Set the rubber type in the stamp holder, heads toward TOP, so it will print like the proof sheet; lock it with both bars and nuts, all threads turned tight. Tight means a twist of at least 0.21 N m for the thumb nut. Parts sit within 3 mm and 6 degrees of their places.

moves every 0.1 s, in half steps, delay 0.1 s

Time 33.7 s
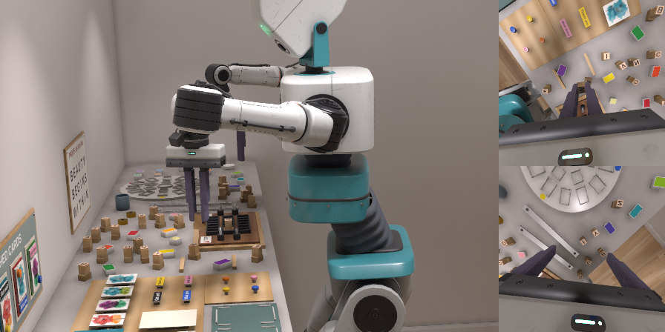C513 R473623799500600500580500559128e539565834 L467626669500600499409500541017e471551597

L525500570502584499500
L525500570502584501500e468498572
L523500570502584501500e472498573
L523500570500584500500e474506574
L523502570500586500500e479504577
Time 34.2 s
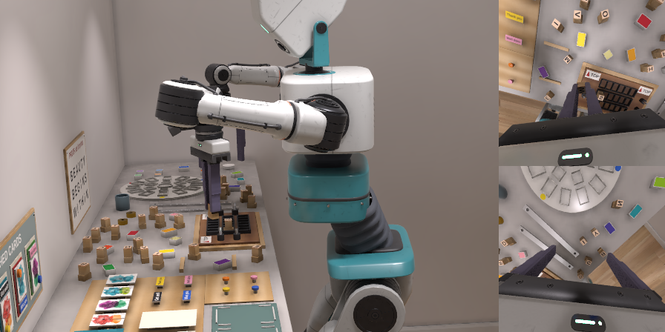C513 R473623799500600500580500559128e539565834 L473626687500600500460500592017e464551613

L525500570502586501500
L525498570502584499500
L523500568501584498500
L523500568500584500500
L525500570502584501500
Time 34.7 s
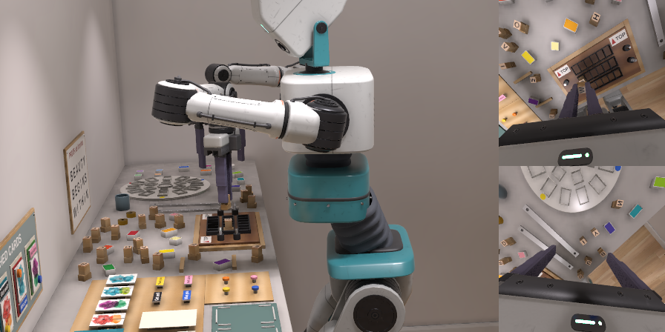C513 R473623799500600500580500559128e539565834 L480626707501600499540500592017e459553635

L525502570502584501500
L523506570502584501500
L522512565502582501500
L520518558502572501500
L515520546502556501500
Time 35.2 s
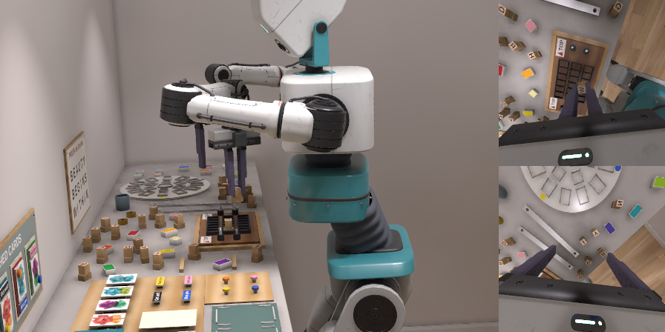C513 R473623799500600500580500559128e539565834 L487627726500600499594500534017e461557656

L508516528502534501500
L503510511502516501500
L501504504
hold
hold
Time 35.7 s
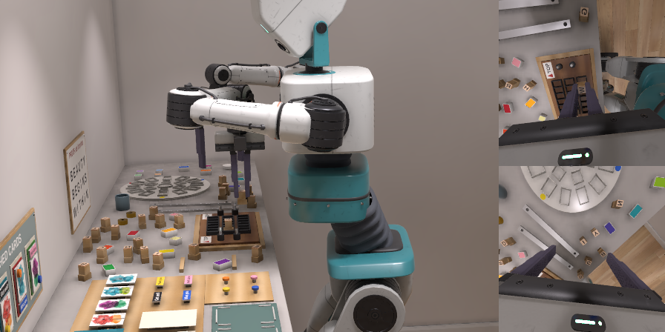C513 R473623799500600500580500559128e539565834 L489631733500600500600500505017e463560663

hold
hold
L500508500
L500518500
L500528500
L500532500
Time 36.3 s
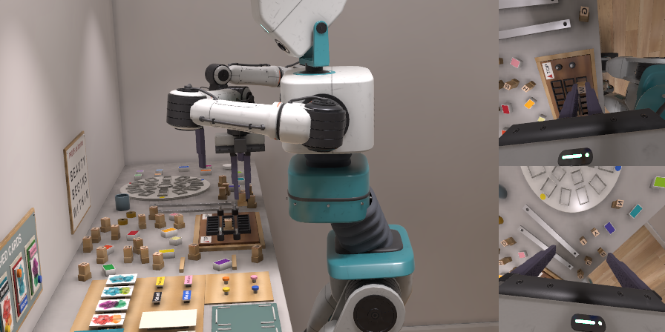C513 R473623799500600500580500559128e539565834 L489634733500600500600500505017e463562663

L500530500500502500500
L502526501
L500522500
L500516500
L500510500
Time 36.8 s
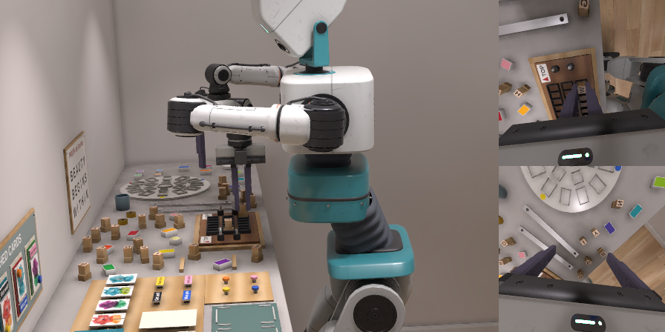C513 R473623799500600500580500559128e539565834 L489641733500600500600500504017e463566663

L500504500
L500502500
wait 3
L500500500500500500514
hold
hold
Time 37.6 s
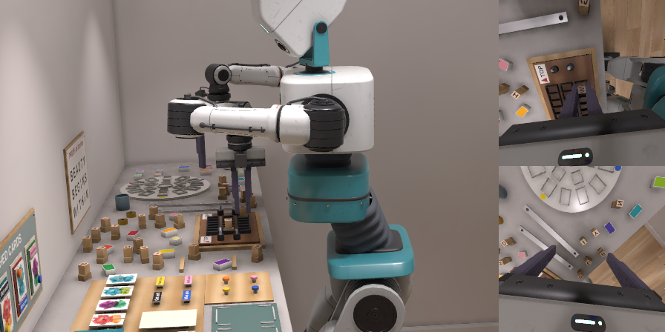C513 R473623799500600500580500559128e539565834 L489642733500600500600500504017e463566663

hold
hold
hold
L500496500
L500488500
L498474499500498500500
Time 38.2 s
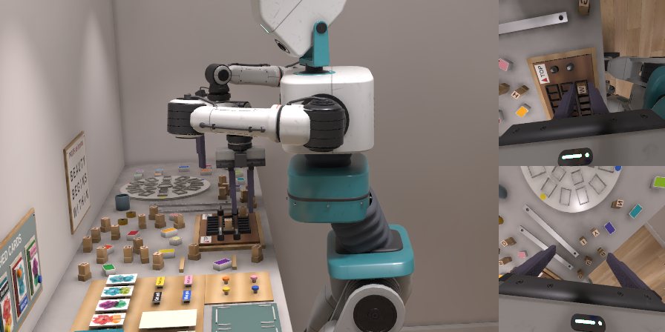C513 R473623799500600500580500559128e539565834 L489642733500600500600500504031e463566663

L492456500e500472494
L473454500504492499500e496470480
L444464498508484500500e490484464
L415480497514476502500e486500450
L390492498518470503500e485506439
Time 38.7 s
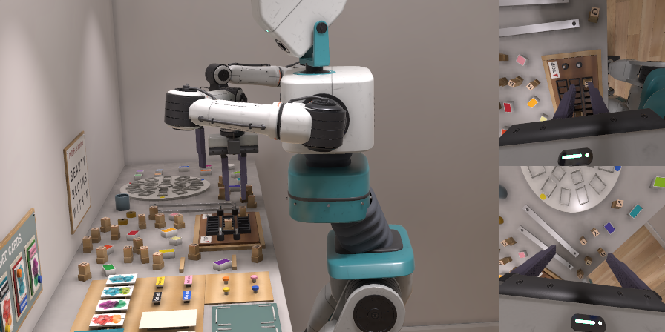C513 R473623799500600500580500559128e539565834 L480631733499600505599500513031e461561655

L377498498520466504500
L373502497519466506500
L375502498519466508500
L375500498518464510500
L373500497517464512500
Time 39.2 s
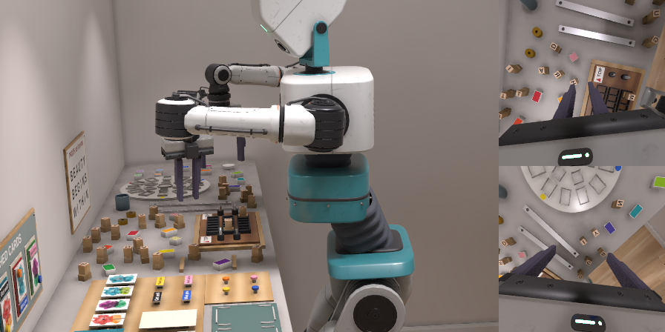C513 R473623799500600500580500559128e539565834 L449631732492598520591499541031e458563644

L373500497517466513500
L375502500516466515500
L375506500516464515500
L383512500514466515500
L398518500512472514500
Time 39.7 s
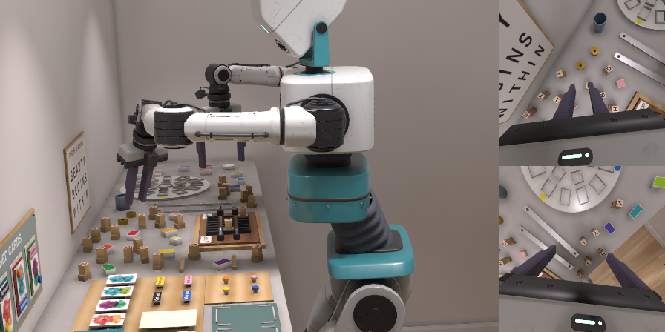C513 R473623799500600500580500559128e539565834 L411632731470591529569500572031e458568642

L425518500509480511500
L458512500504488507500
L482506503503494505500
hold
hold
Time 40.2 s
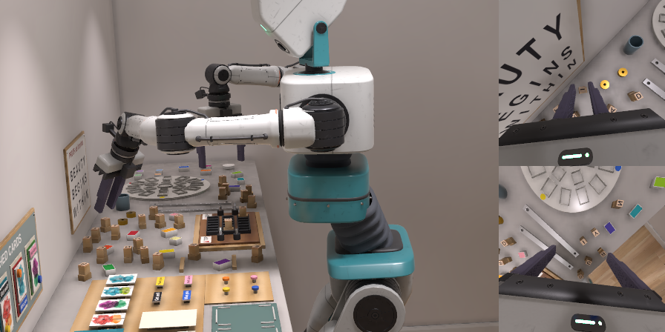C513 R473623799500600500580500559128e539565834 L396636731460587530559500581031e458571645

L502500501
hold
L500508500
L501522498
L502534499
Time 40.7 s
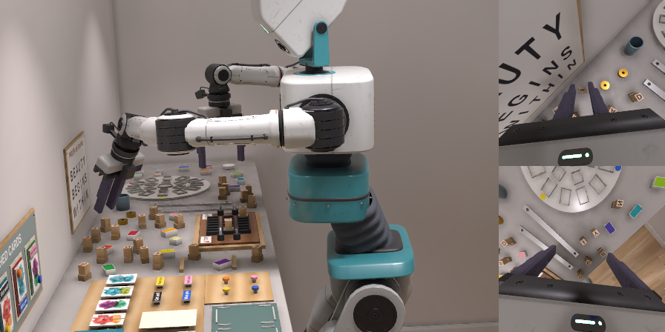C513 R473623799500600500580500559128e539565834 L396636731460587530559500581031e458571645

L501538498
L500534500
L502522501
L500510500500500500481
hold
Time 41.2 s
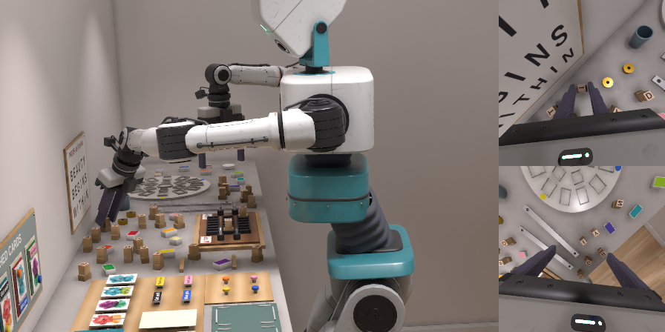C513 R473623799500600500580500559128e539565834 L397645731460587530559500581031e459576645

L500500500
hold
hold
hold
L500494500500500500494
L500486500
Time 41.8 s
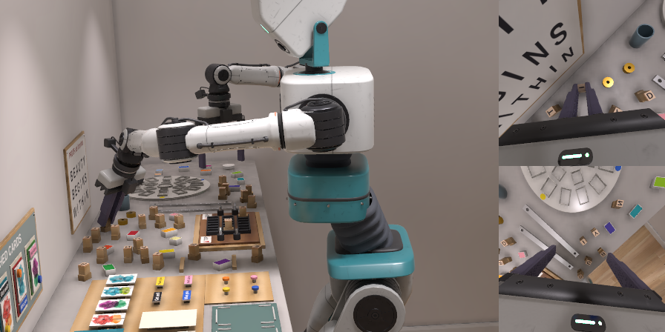C513 R473623799500600500580500559128e539565834 L397645731460587530559500581017e459576645

L500464500
L502436501
L519422499498506499500
L544428499498512499500
L574448497500520500500
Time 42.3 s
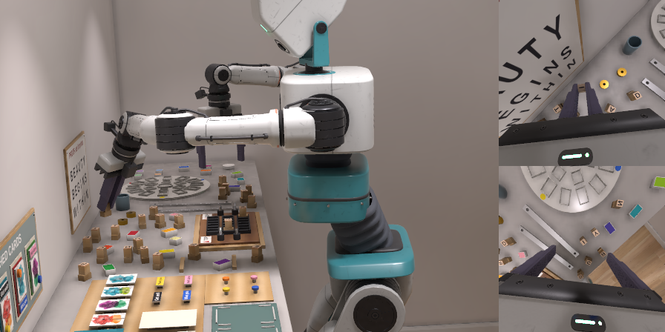C513 R473623799500600500580500559128e539565834 L400630731461587530561500579017e458567641

L604474496500528500500
L623492495501534498500
L629500495501536498500
L631502496499538498500
L632502498499538498500
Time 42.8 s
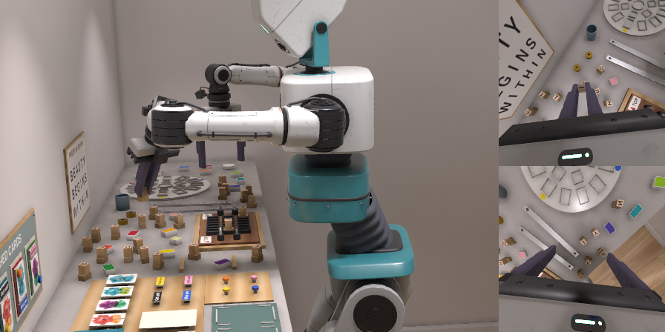C513 R473623799500600500580500559128e539565834 L427625730469586540579500561017e458564629

L632502498501536498500
L631502496501536498500
L631504496499538498500
L633508496499538498500
L626514496501534498500
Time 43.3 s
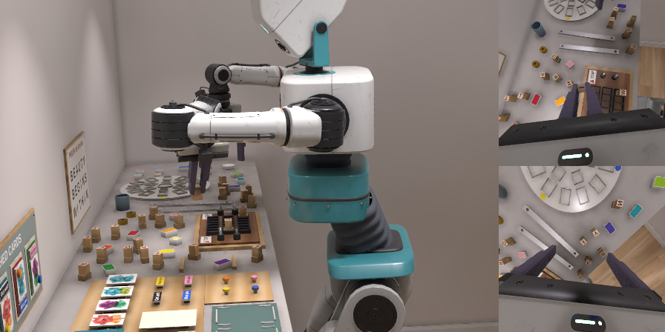C513 R473623799500600500580500559128e539565834 L463625729485586548595500530017e459564623

L609522498501530498500
L580522497499524498500e497504518
L546516499500514500500e499502516
L521508500500506500500
L506504500
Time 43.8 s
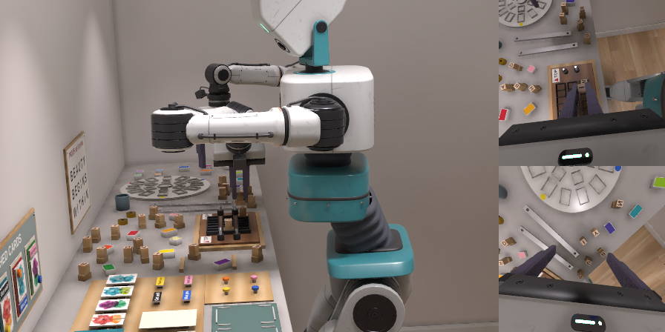C513 R473623799500600500580500559128e539565834 L489630728497587550600500506017e459566627

hold
hold
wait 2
L500508500
L498518499
L498526499
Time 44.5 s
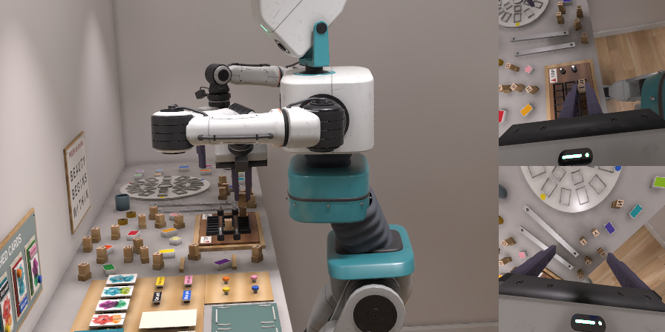C513 R473623799500600500580500559128e539565834 L490632728498587550600500505017e459568627

L500532500498500499500
L500532500
L500528500
L500522500
L500514500
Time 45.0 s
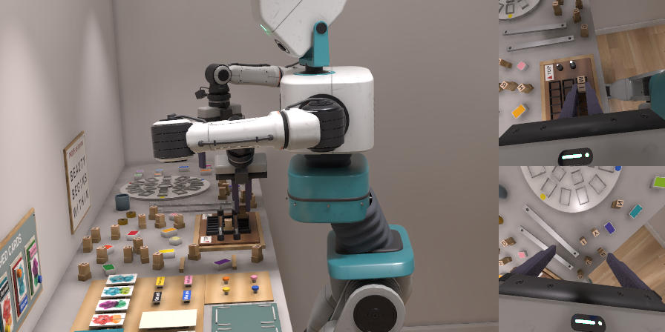C513 R473623799500600500580500559128e539565834 L489640728498587549600500505017e459573627

L500510500
hold
L500502500
hold
hold
L500500500500500500514
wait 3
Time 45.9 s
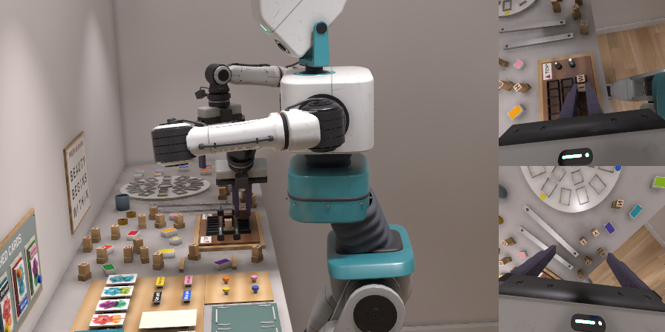C513 R473623799500600500580500559128e539565834 L489641728498587549600500505017e459574627

hold
hold
L500496500
L500488500
L496474499500498500500
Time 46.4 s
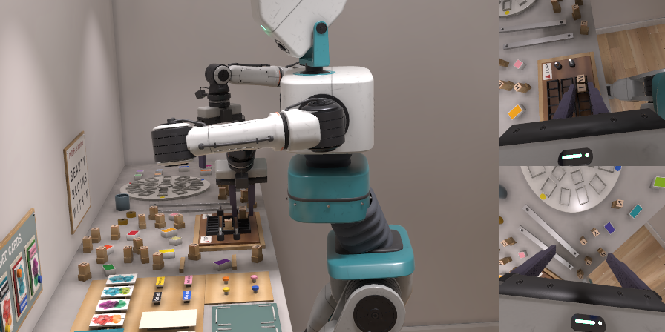C513 R473623799500600500580500559128e539565834 L489641728498587549600500505031e459573627

L489458497500496500500
L469456493498486499500
L437468487496472501500
L407484482496460501500
L385494478494450498500
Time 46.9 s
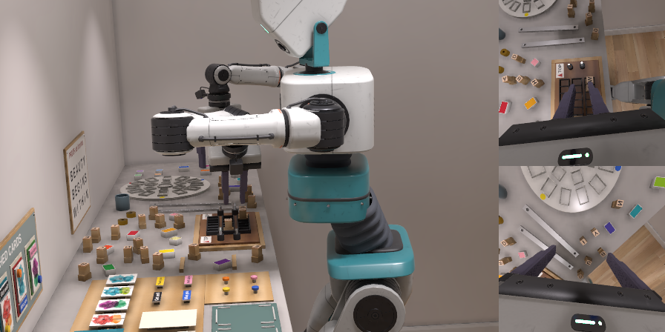C513 R473623799500600500580500559128e539565834 L479631726490588547598500521031e459566624

L376498475495446496500
L374500474494446498500
L372502474494444498500
L374500474495444496500
L374500474495444496500
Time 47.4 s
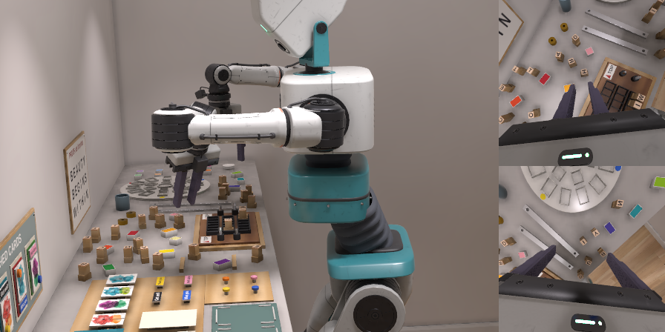C513 R473623799500600500580500559128e539565834 L448631719474590533578499563031e459565622

L374500474495444496500
L374502474497446497500
L373506476497446497500
L382512477497448497500
L398520480499454498500
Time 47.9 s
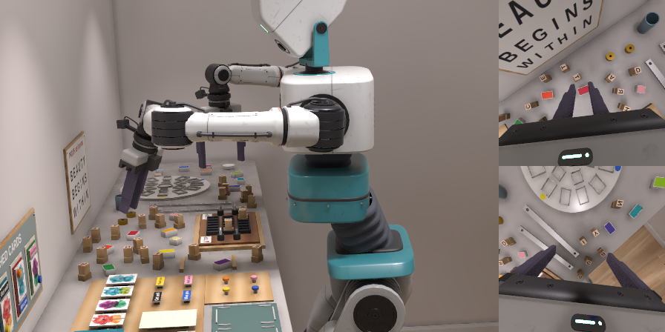C513 R473623799500600500580500559128e539565834 L412632712466593513535500594031e458565632

L425522486501466498500
L456516493500482500500
L480508498499492502500
L494504500
hold
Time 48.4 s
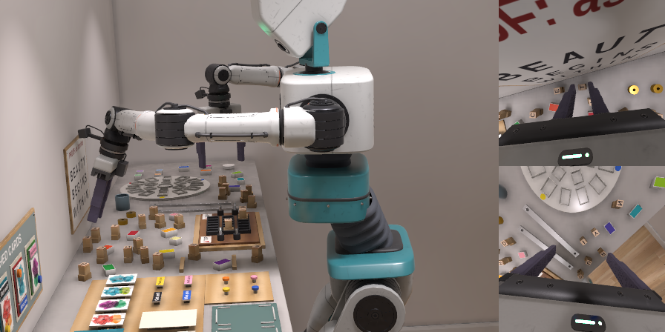C513 R473623799500600500580500559128e539565834 L395636708467594503507500600031e458568644

hold
L500516500
L500530500
L500538500
L500536500
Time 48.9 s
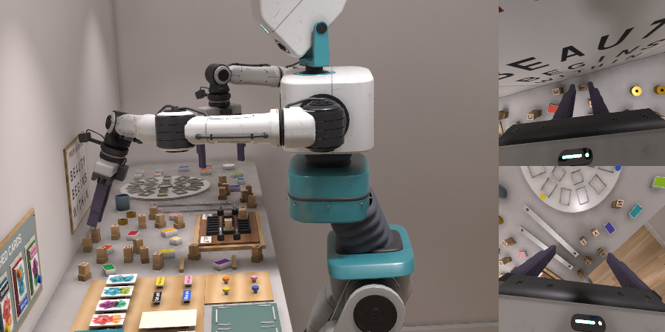C513 R473623799500600500580500559128e539565834 L394641708466594503508500600031e458571644

L500526500
L500514500499500502481
L500506500
hold
hold
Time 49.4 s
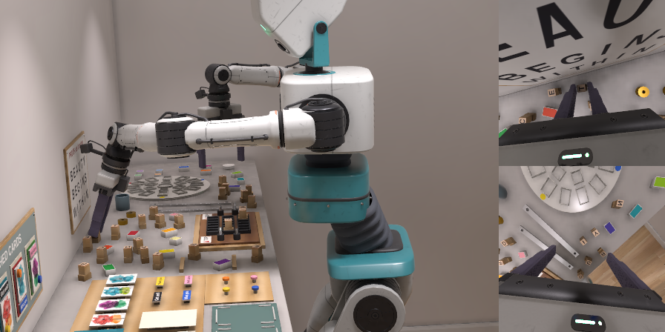C513 R473623799500600500580500559128e539565834 L394646708465594502508500600017e458573644

hold
L500492500500500500494
L500480500
L500456500
L504434501
L522426503501508498500
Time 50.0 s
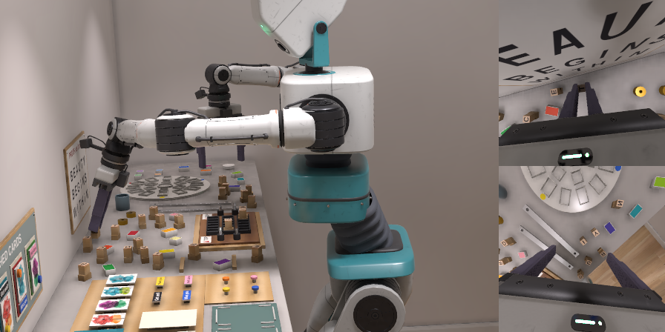C513 R473623799500600500580500559128e539565834 L395639708465594503508500600017e458568643

L543432504501518498500
L572454511500532500500
L598478515498544499500
L612494515499550498500
L618500517501552498500
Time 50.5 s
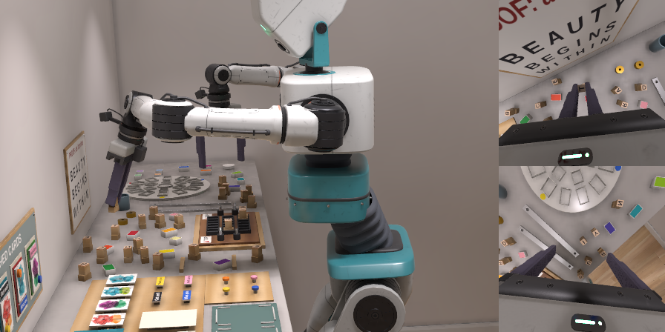C513 R473623799500600500580500559128e539565834 L410626711466594510531501595017e458562633

L622502518501552498500
L622502518499552498500
L620502517499552498500
L621502520501554498500
L621502520501554498500
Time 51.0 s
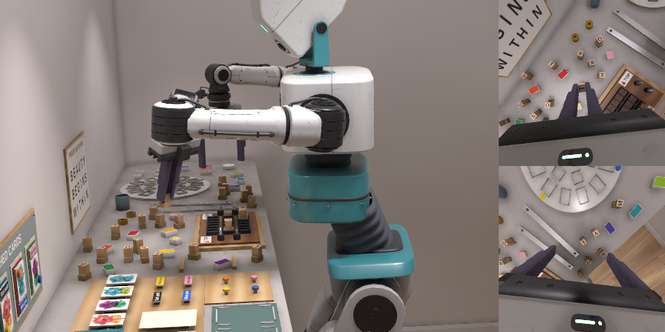C513 R473623799500600500580500559128e539565834 L447626716477594526576501565017e459562623

L620502517499552498500
L620506517499552498500e497500518
L618512519501552498500e496502526
L604518515501546498500
L584522511501536498500
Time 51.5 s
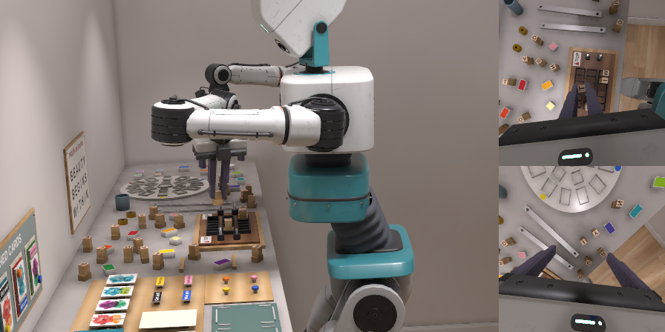C513 R473623799500600500580500559128e539565834 L477627720491594533597501524017e459562627

L552518507501524498500
L526510504500512500500
hold
hold
hold
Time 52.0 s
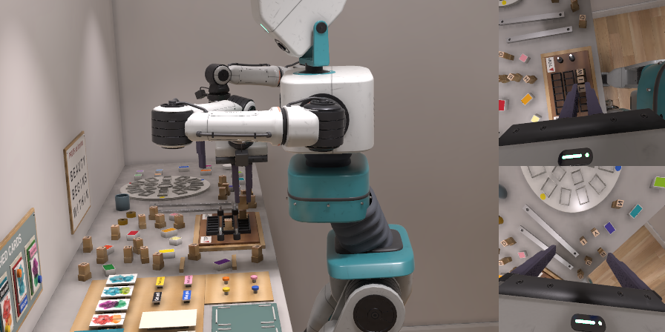C513 R473623799500600500580500559128e539565834 L490631722498594534600500505017e458565631

hold
hold
L499508502
L499518502498500499500
L499528502
L500532500
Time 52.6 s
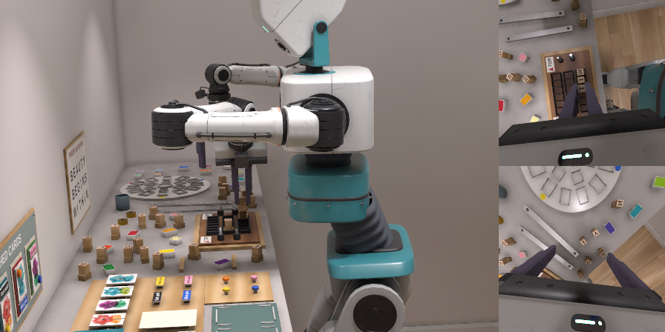C513 R473623799500600500580500559128e539565834 L490633722498594534600500505017e458566632

L500530500
L501528498
L500522500
L500514500
L500514500
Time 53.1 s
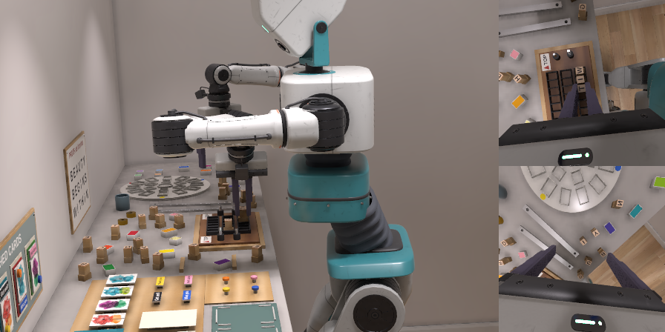C513 R473623799500600500580500559128e539565834 L490640723498594534600500505017e458570632

L500508500
hold
hold
L500500500500500500514
hold
hold
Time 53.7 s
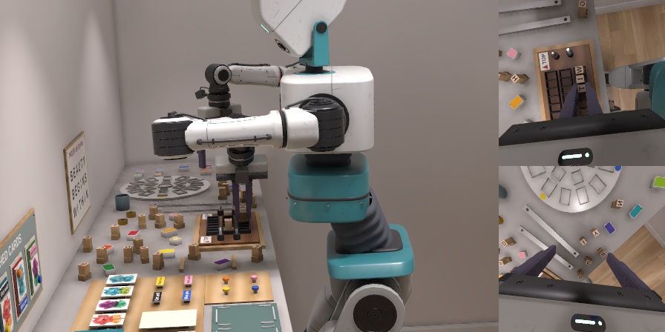C513 R473623799500600500580500559128e539565834 L490642723498594534600500505017e458571632

hold
hold
L500500500
L500496500
L500492500
L498478499
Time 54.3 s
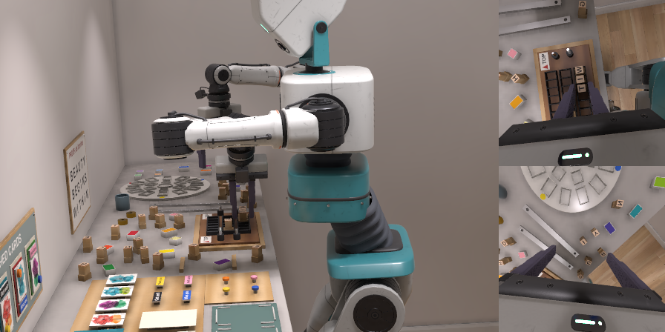C513 R473623799500600500580500559128e539565834 L490641722498594534600500505031e458571632

L496462501498498499500
L479456506494492498500
L455464511490482499500
L428478516484470497500
L406490522478460496500
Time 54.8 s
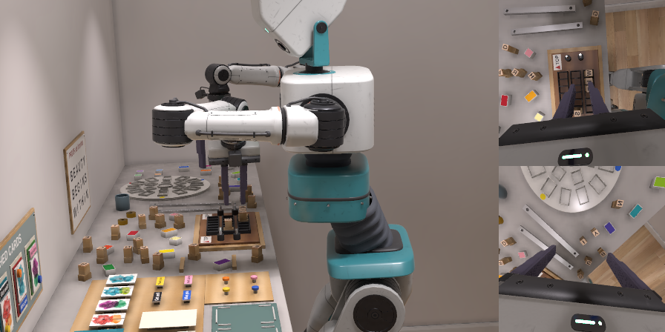C513 R473623799500600500580500559128e539565834 L482632724496596528599500515031e458565634

L390502525477456493500
L388512525476454491500
L396520521478456491500
L411526519483464493500
L435524514489474495500
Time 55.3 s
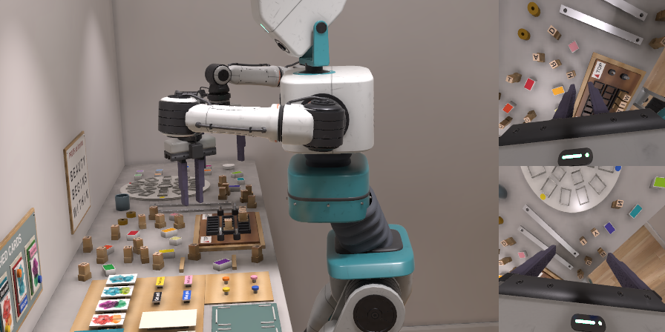C513 R473623799500600500580500559128e539565834 L454634730498600504584499554031e459563651

L464516508494484498500
L482508503498494501500
hold
hold
hold
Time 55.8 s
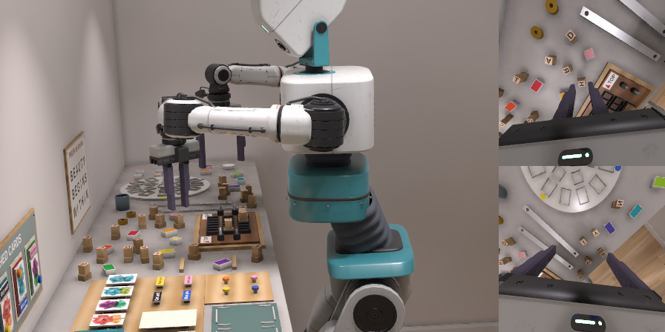C513 R473623799500600500580500559128e539565834 L447637732500600500579500562031e461565658

L498504501
L497506503
L497506503
L498508501
L498516501
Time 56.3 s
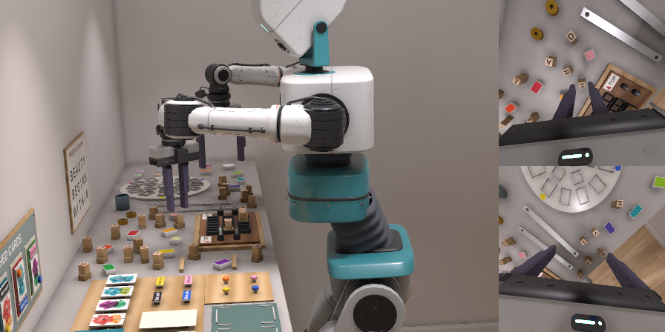C513 R473623799500600500580500559128e539565834 L446639732500600500579500562031e461566659

L500524500
L500530500
L500530500
L500520500
L500512500502500501481
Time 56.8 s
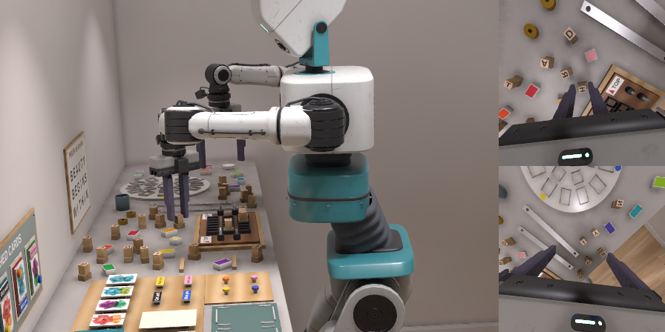C513 R473623799500600500580500559128e539565834 L446645732500600500579500562031e461569659

hold
hold
hold
L500498500
L500492500
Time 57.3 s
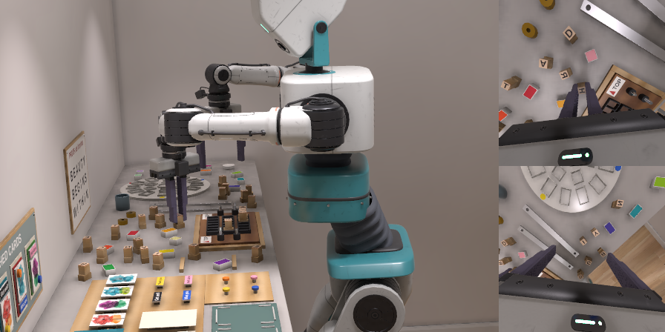C513 R473623799500600500580500559128e539565834 L446646732500600501579500562017e461570659

L500480500500500500494
L500456500
L502432501500496500500
L507426496498486499500
L517432493498472499500
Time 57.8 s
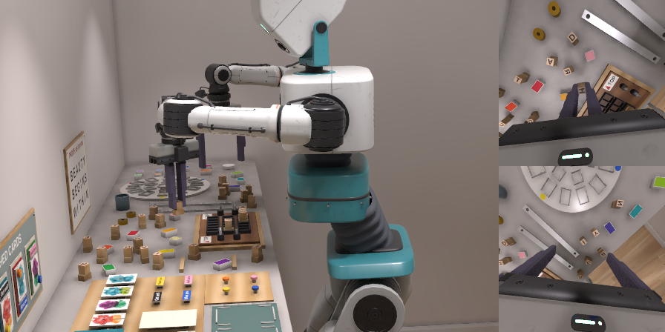C513 R473623799500600500580500559128e539565834 L446635732500600501577500564017e461565658

L530456490500452500500
L540478485500436500500
L545494482501426498500
L549500483501420498500
L549500482499420498500e500480485
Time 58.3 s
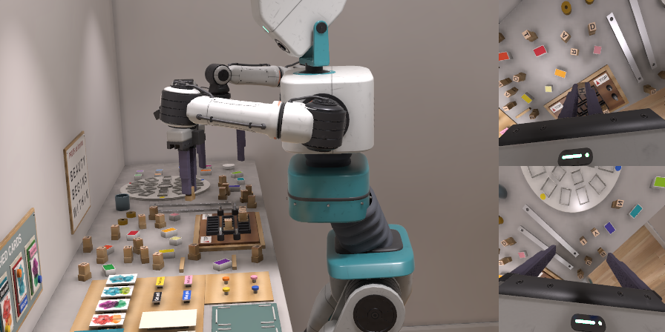C513 R473623799500600500580500559128e539565834 L457626728499600501524500597017e460558653

L548500481499420498500e500480485
L549500483501418498500
L549500482500418500500
L549500482498420499500
L549500482499420498500
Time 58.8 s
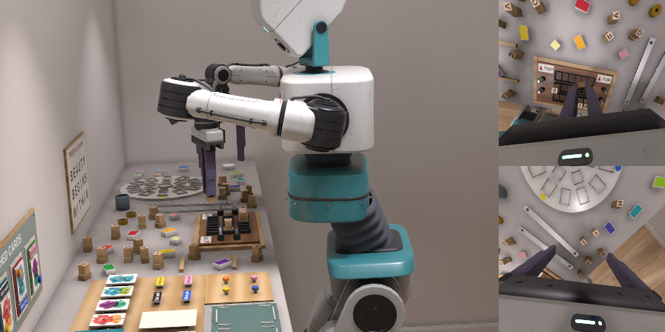C513 R473623799500600500580500559128e539565834 L470626724499600500456500590017e460553649

L549500482501418498500
L549500483500418500500
L549506483500420500500
L547510483500422500500
L541518483501430498500
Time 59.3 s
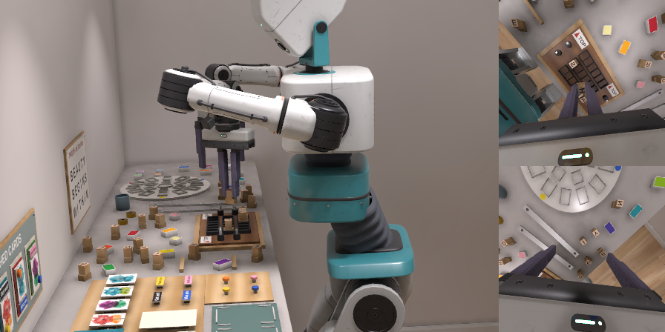C513 R473623799500600500580500559128e539565834 L485627718499600500403499526017e461548648

L533522487501442498500
L521516492500464500500e505492506
L511510497500482500500
hold
hold
